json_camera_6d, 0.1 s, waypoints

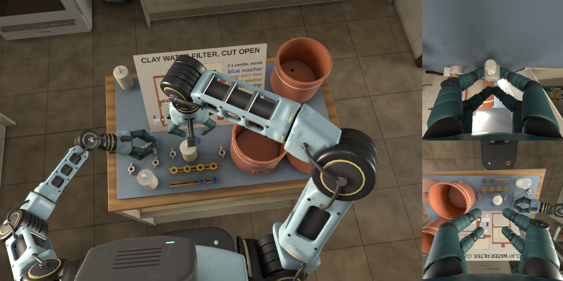R -47 -36 776, 0 32 95, -99 10 -3, 34, tips 19 -26 131, 19 24 130, -19 24 130, -19 -24 130. L -216 14 1134, 80 5 59, -18 -93 32, 19, tips 19 17 130, 19 -19 131, -19 -6 130, -19 6 130. Base. Camera 1941, 0 -32 -95
{"right": {"position": [-0.047, -0.036, 0.776], "rotation": [0.109, 0.941, -0.321, -0.994, 0.104, -0.030], "gripper": 0.034, "thumb": [0.019, -0.026, 0.131], "index": [0.019, 0.024, 0.130], "middle": [-0.019, 0.024, 0.130], "ring": [-0.019, -0.024, 0.130]}, "left": {"position": [-0.216, 0.014, 1.134], "rotation": [-0.569, 0.365, 0.737, -0.180, -0.930, 0.321], "gripper": 0.019, "thumb": [0.019, 0.017, 0.130], "index": [0.019, -0.019, 0.131], "middle": [-0.019, -0.006, 0.130], "ring": [-0.019, 0.006, 0.130]}, "base": [0.000, 0.000, 0.000]}

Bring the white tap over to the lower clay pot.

{"right": {"position": [-0.048, -0.037, 0.776], "rotation": [0.109, 0.941, -0.320, -0.994, 0.104, -0.031], "gripper": 0.028, "thumb": [0.019, -0.025, 0.130], "index": [0.019, 0.022, 0.130], "middle": [-0.019, 0.022, 0.130], "ring": [-0.019, -0.022, 0.130]}, "left": {"position": [-0.216, 0.014, 1.134], "rotation": [-0.569, 0.365, 0.737, -0.181, -0.930, 0.321], "gripper": 0.020, "thumb": [0.019, 0.018, 0.130], "index": [0.019, -0.020, 0.130], "middle": [-0.019, -0.007, 0.130], "ring": [-0.019, 0.007, 0.130]}, "base": [0.000, 0.001, 0.000]}
